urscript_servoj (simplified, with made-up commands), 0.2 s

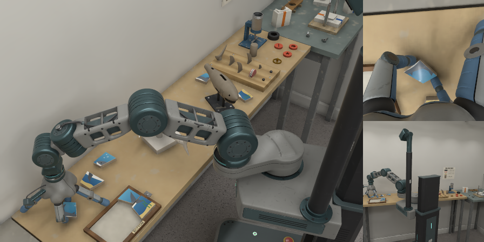R joints -32 9 56 60 0 64 94, 667 296 19, 0 0 -100, 35 -94 0, 54, tips 0 -35 158, 124 0 138, 0 38 157, -124 0 138. Torso joints 586. Base. Camera 126 918 1058, 20 -71 -67, -97 -26 -1
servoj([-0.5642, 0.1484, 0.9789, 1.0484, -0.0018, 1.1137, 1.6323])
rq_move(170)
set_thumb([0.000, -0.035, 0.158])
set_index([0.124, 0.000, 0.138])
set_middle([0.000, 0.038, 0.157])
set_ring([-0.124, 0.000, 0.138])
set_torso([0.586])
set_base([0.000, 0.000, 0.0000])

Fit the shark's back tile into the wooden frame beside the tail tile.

servoj([-0.5643, 0.1485, 0.9777, 1.0487, -0.0019, 1.1146, 1.6324])
rq_move(196)
set_thumb([0.000, -0.027, 0.155])
set_index([0.119, 0.000, 0.142])
set_middle([0.000, 0.025, 0.153])
set_ring([-0.119, 0.000, 0.142])
set_base([0.000, 0.000, 0.0001])
